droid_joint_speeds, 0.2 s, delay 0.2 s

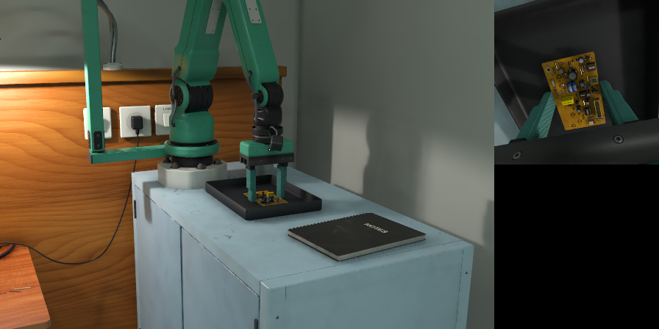R joints -18 13 145 22 19, 249 81 20, 0 0 -100, -2 -100 0, 60. Camera 1346 -500 380, -88 43 -23, 44 90 1

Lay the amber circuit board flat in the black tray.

[0.00, 0.01, -0.01, 0.01, 0.00, 0.30]
